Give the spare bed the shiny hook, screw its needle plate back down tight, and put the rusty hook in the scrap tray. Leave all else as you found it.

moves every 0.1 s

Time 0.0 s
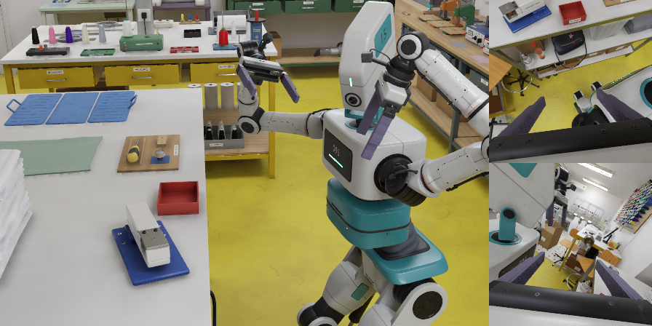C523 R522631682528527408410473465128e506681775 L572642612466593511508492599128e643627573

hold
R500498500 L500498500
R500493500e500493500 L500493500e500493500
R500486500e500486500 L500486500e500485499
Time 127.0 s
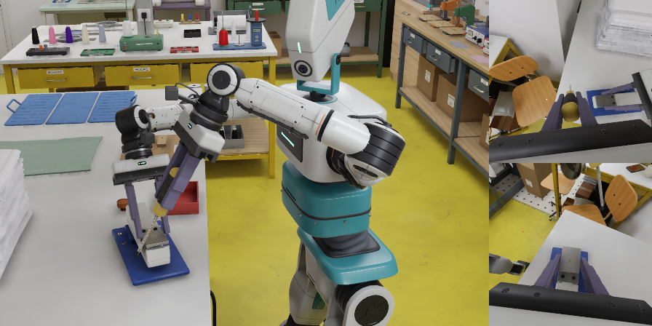C523 R448673560520584449407500464060e468636659 L459636526455588486456491589028e559604513

R499476520500506500500 L485491528517469492500
R499478534500511500500 L484490531518465492500
R500484545500515499500 L483492531516465492500
R503489550500518499500 L484495529513466492500
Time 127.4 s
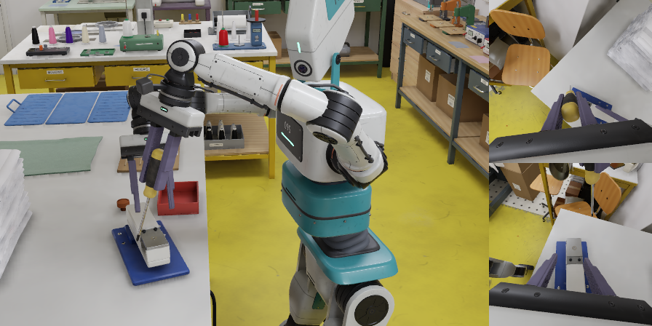C523 R448664575510584446402500482066e461634676 L452633539473596490417482552028e541593525

R504491554500520499500 L485497529512465491500e461485538
R505491558500522499500 L484498530512462491500e460490540
R504490561501522499500 L485500532510460491500e461496540
R504490561501522499500 L486502534508460492500
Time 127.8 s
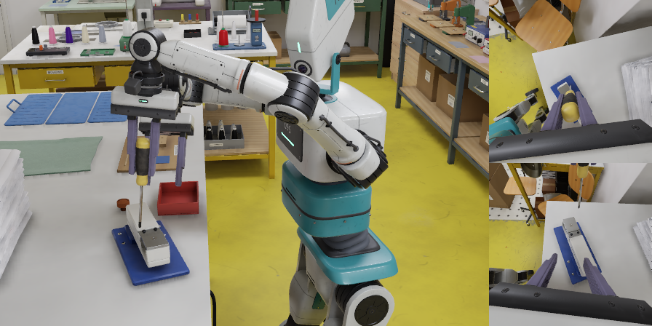C523 R449660600492583445401500514066e458633703 L445632553491600496401491495028e524589542

R504490561501523499500 L489503533506460494500
R504490562501523499500 L491504532504462496500
R504489563501522499500 L493504526503469497500
R504490563501522499500 L496504518502478497500
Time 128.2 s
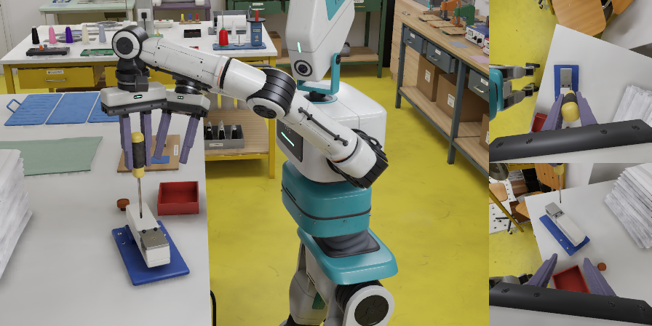C523 R451655627474583451412500547066e464630726 L442634565499600499416498446028e514591555

R504490562501523499500 L497502510501487498500
R504490562501523499500 L499500504
R505489561501522499500 L500500501501499500500
R505490559501521500500
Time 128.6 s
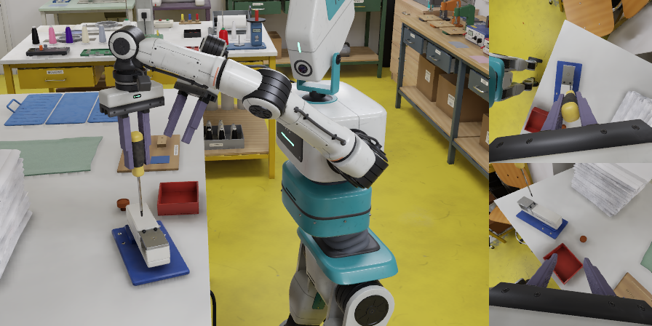C523 R453650653460583462432500573066e475628744 L441635567500600500420500440028e512592557

R503492550501518500500
R502494539501514499500
R501496524501509499500
R501499511501505499500
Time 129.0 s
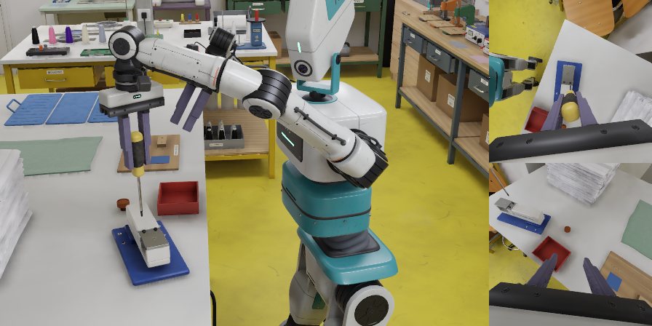C523 R454648668454584470446500584066e483628753 L441635567500600500420500440028e512592557

hold
R500500501
hold
hold
L500504500
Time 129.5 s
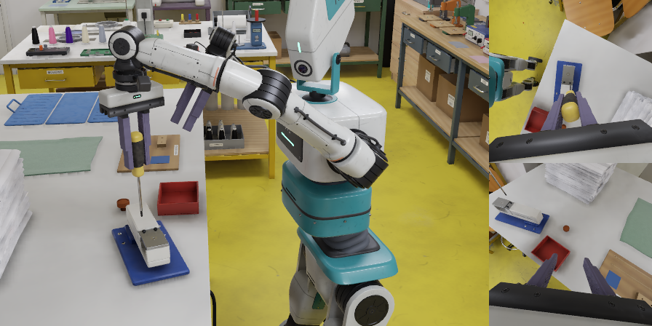C523 R454648668454584471447500585066e483628753 L441635567500600500420500440028e512592557

L501510500
L501517499
L501519498
L501516499
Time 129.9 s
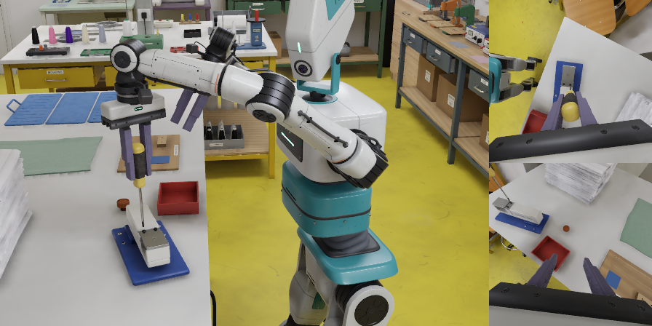C523 R454648668454584471447500585066e483628753 L442642567500600500420500440028e513592553

L500510500
L500505500
L500503500
hold
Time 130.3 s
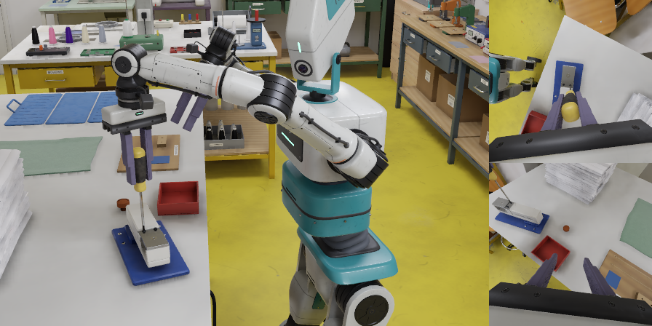C523 R454648668454584471447500585066e483628753 L442644567500600500420500440028e514592552

hold
L499502500500524500500
L499503501500548500500
L499503501500558500500
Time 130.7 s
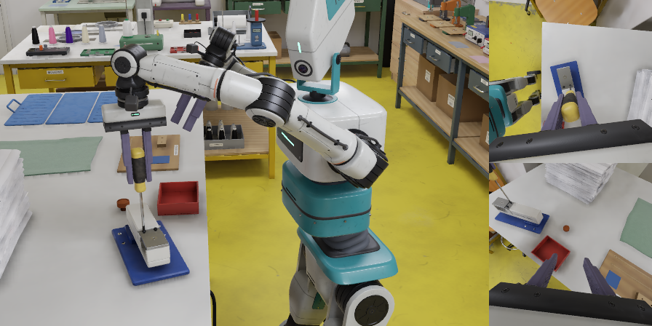C523 R454648668454584471447500585066e483628753 L441644567500600500402500481028e513594551

L499502501500559500500e498504497
L499502501500558500500
L499502501500558500500
L499502501500559500500
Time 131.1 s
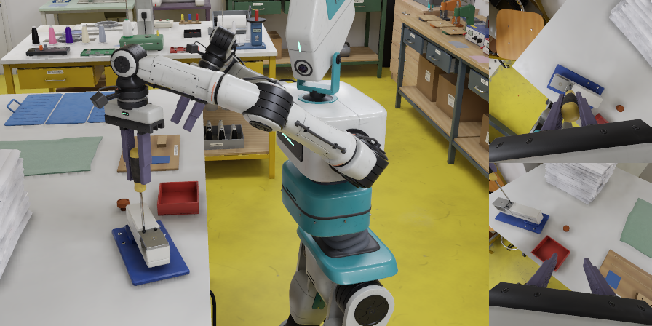C523 R454648668454584471447500585066e483628753 L441644567500600499423501563028e512596550

L500502501501559500500
L500502501501559500500
L500502501501559500500
L501502501500559500500
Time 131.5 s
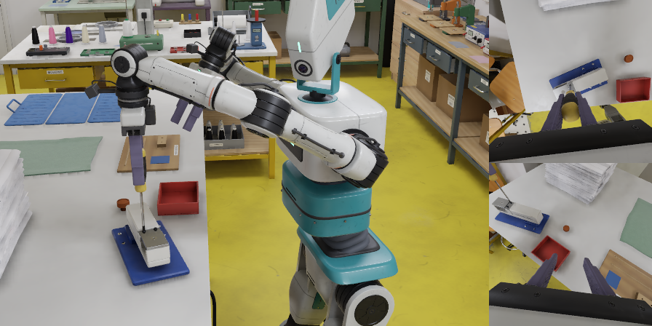C523 R454648668454584471447500585066e483628753 L441644568500600499500501600028e510599548

L501502501500558500500e499503497
L501502500500558499500
L501502500500559499500
L501502500500559499500
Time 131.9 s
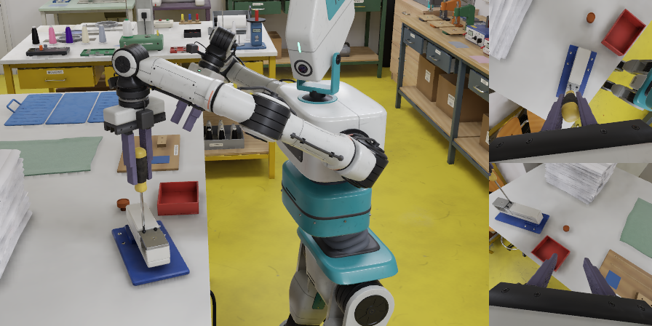C523 R454648668454584471447500585066e483628753 L442644568500600499577501564028e510600547

L501502500500559499500
L501502499501559499500
L501502499501559499500
L501502499500558500500e499503497
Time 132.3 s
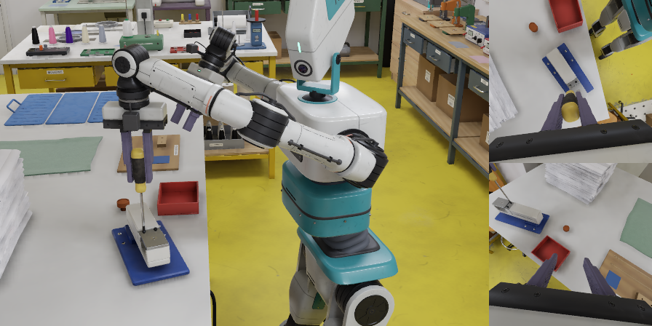C523 R454648668454584471447500585066e483628753 L442644567500600500598500481028e509603545

L501502499500558500500
L500502499500559499500e501498501
L500502499499555499500
L500502500499534500500
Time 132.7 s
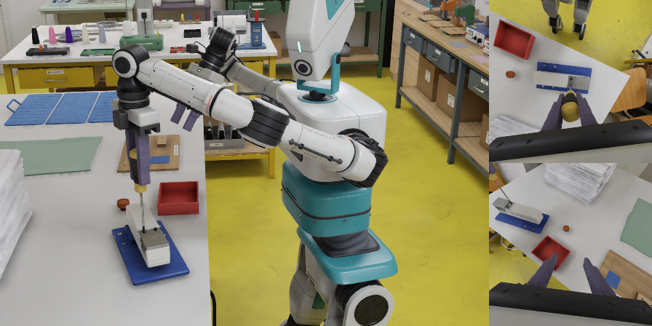C523 R454648668454584471447500585066e483628753 L442644567500600500560500420028e509603545

L500502500500512500500
L500502499500502499500
hold
L500502500
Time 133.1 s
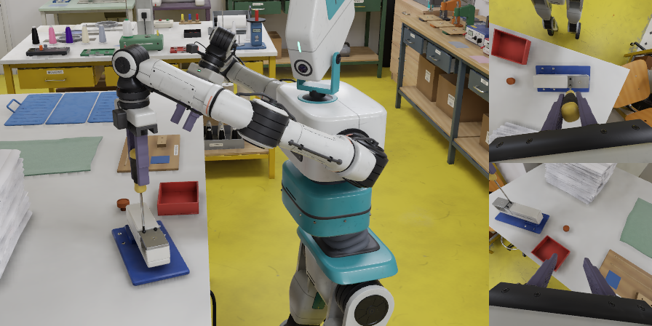C523 R454648668454584471447500585066e483628753 L442644567500600500550500414028e509603545

L500501500
L500498500500496500500
L500494501500489500500
L500494501500470500500
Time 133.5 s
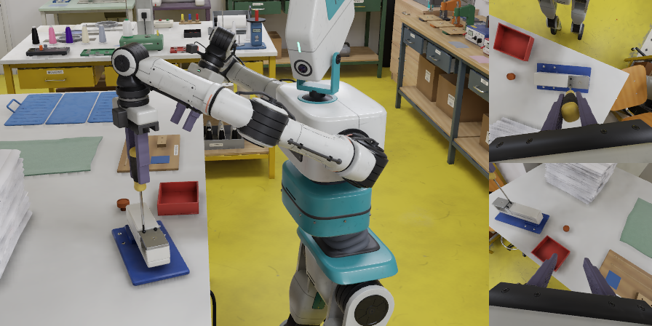C523 R454648668454584471447500585066e483628753 L442643567500600500561500421028e509603546

L500497501500452500500
L500499500500444500500
L499499500501443500500e503494504
L499500501501443500500
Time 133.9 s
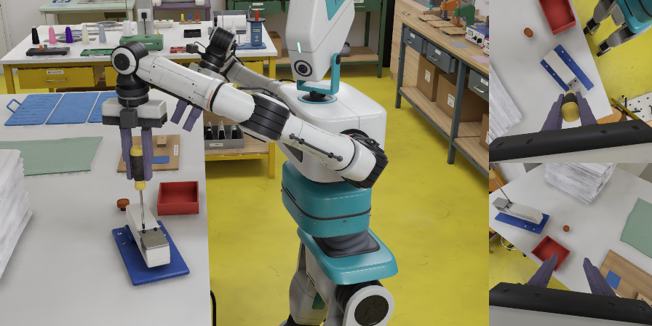C523 R454648668454584471447500585066e483628753 L442643567500600500600500492028e510601547

L500500501500443500500
L500500500500443500500
L499499500500443500500
L499500500501443500500e502493504
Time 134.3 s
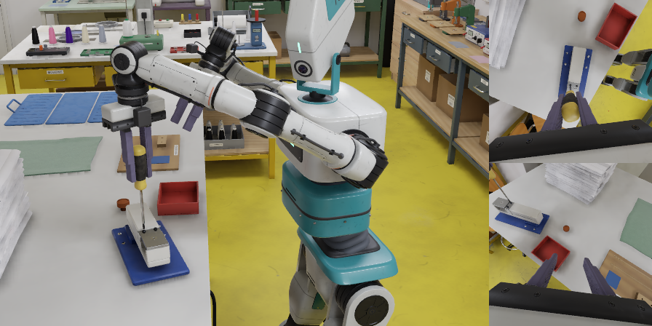C523 R454648668454584471447500585066e483628753 L441643568500600500571500570028e510599549

L499500500500443500500
L500499499500443500500
L500499500500442500500
L500500500500442500500
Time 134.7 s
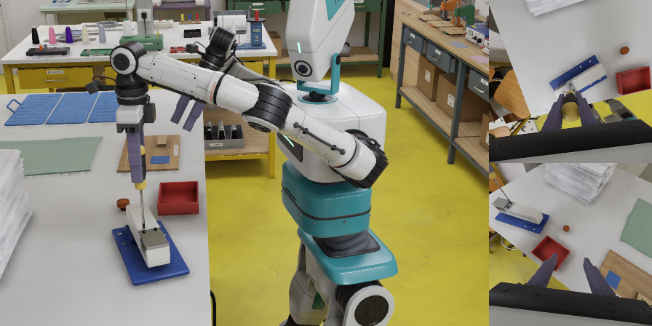C523 R454648668454584471447500585066e483628753 L441643567500600500503500600028e511596550

L500500500500443500500
L500500499500443500500
L500500499500443500500e504492504
L500500500500443500500
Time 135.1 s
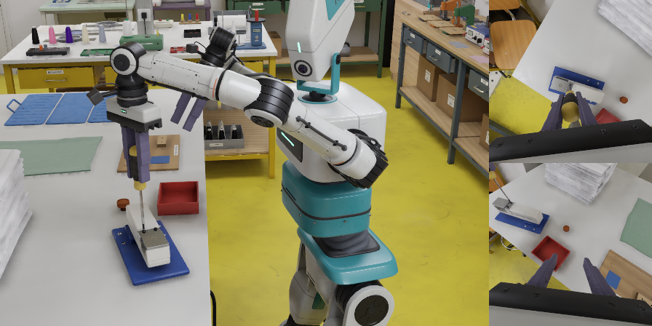C523 R454648668454584471447500585066e483628753 L441643567500600500426500567028e512594551

L501499500500442500500
L501500500500442500500
L501499499500443500500
L501499500500443500500
